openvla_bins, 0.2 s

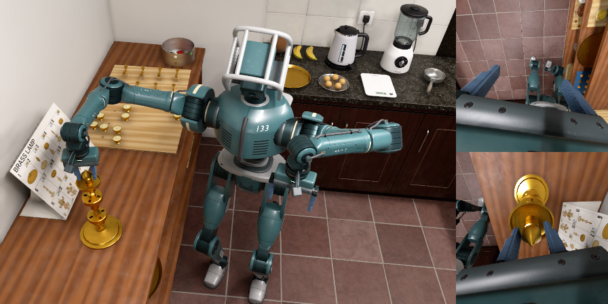R -487 83 1470, -4 69 73, -99 6 -11, 42. L 185 144 1269, -4 73 68, -94 -27 22, 110. Base. Camera 1407, 4 -73 -68

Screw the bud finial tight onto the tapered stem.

128 128 128 125 69 70 97 128 128 128 128 128 128 255 128 128 128
